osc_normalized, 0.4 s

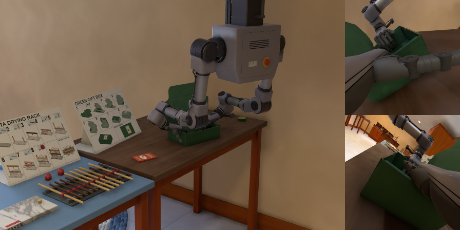R 399 -83 817, -1 42 -91, -3 91 42, 0, tips 51 105 75, 20 35 106, 5 36 107, -11 44 115, -27 39 98. L 397 110 801, -2 -22 -98, -3 97 -22, 95, tips 115 2 63, 26 -106 124, 5 -110 124, -16 -107 122, -39 -101 104. Base. Camera -1662 1582 1707, 79 -55 -28, -57 -82 0

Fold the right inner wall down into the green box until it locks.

[0.070, -0.036, 0.097, -0.213, -0.011, 0.017, 1.00, 0.000, 0.000, 0.000, 0.006, 0.015, 0.003, 0.000, 0.000, 0.000, 0.000, 0.000, 0.000, 0.000, 0.000, 0.000, 0.000, 0.000, 0.000, 0.000, 0.000, 0.000, -0.64, 0.000, 0.000, 0.000, -0.007, 0.041, 0.015, 0.000, 0.007, 0.002, 0.000, 0.000, 0.000, 0.000, 0.000, 0.000, 0.000, 0.000, 0.000]
